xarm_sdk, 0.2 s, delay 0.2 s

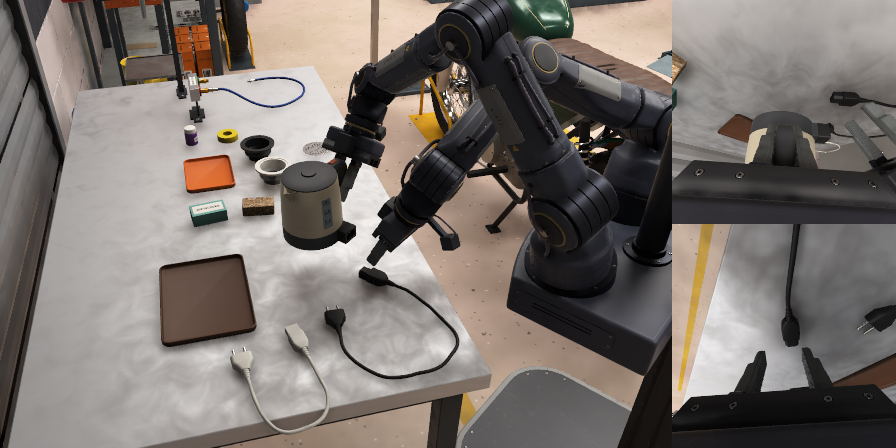R 340 348 918, 45 3 -89, -7 100 0, 46. L 478 322 977, -4 59 -81, -100 -6 0, 20. Camera -242 1110 1661, 55 -60 -58, -74 -67 -2
right.set_servo_cartesian([339.8, 348.2, 918.0, -179.9, 27.0, -176.1])
right.set_gripper_position(355)
left.set_servo_cartesian([478.3, 321.8, 977.0, -179.9, 36.1, -86.3])
left.set_gripper_position(154)

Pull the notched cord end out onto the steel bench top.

right.set_servo_cartesian([346.4, 258.6, 938.1, -180.0, 26.9, -176.2])
left.set_servo_cartesian([480.6, 328.1, 978.0, -179.9, 36.7, -86.3])
left.set_gripper_position(2)
